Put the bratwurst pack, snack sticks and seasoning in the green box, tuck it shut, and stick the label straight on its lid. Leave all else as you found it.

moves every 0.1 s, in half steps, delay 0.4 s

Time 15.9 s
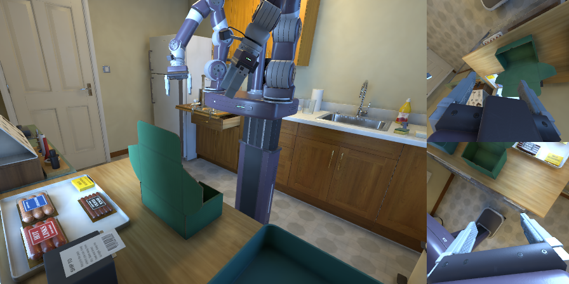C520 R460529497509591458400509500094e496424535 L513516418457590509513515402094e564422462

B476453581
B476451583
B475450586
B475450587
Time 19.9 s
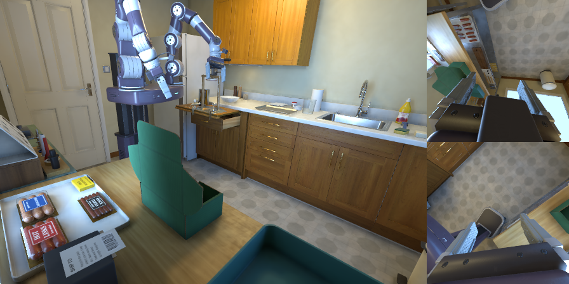C520 R449529493536590522534510406094e401424514 L505516569507590457588515546094e447422603

R490516481500506500500 L498500499501512494495
R478532459499512502500 L500502500502524488486
R462542439498518504500 L502504501505538482500
R446546426497520505500 L504506500506550476488
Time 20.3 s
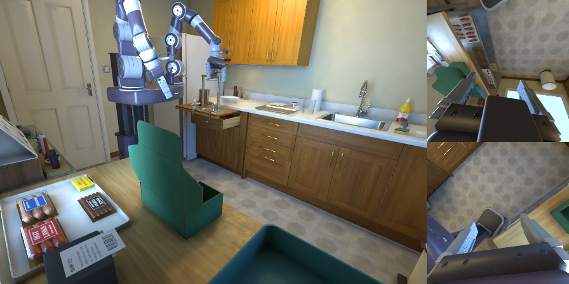C520 R449529493536591522534510406094e401424514 L506516570506590457588515546094e447422603

R437548422497522505500 L504508500506562471500
R433548422497524505500 L504510502506568467488
R431548421496524507500 L503510504507572465500
R431548421496524507500 L503508504507574465488
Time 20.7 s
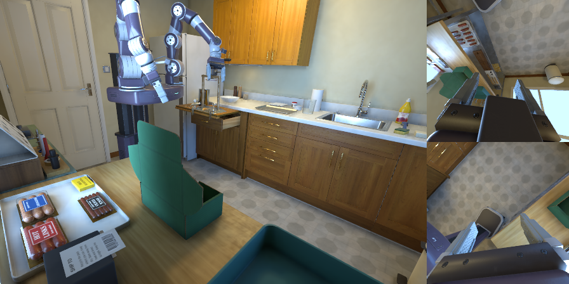C520 R445535486537591519527510404094e404425508 L506516570507590458595508531080e447422603

R431548421496524507500 L505510503507574465500
R433548422496524507500 L505510503508574463494
R433548422496524507500 L505510503508574463500
R431548421496524507500 L505508503507574465500
